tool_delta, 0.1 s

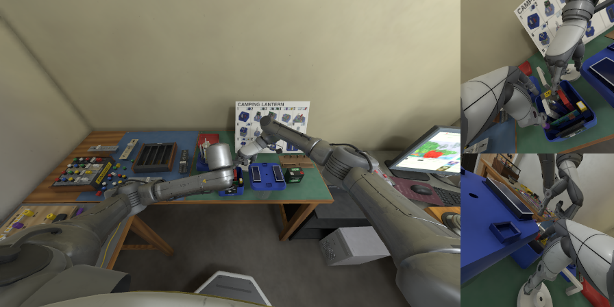R 60 615 490, -26 96 -11, -88 -28 -39, 75, tips 9 -11 133, 16 114 134, 6 47 80, -11 43 72. L -28 555 437, 0 100 1, 8 1 -100, 29, tips 13 -19 134, 16 -82 136, 7 -47 81, -11 -43 71. Base. Head 8 46. Camera 684, 0 72 69, 100 0 0

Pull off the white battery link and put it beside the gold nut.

R501496510505501500485t500500500i502485504m500500500r500500500 L500498501500500500499t500500500i500501500m500501500r499500499 B500500500
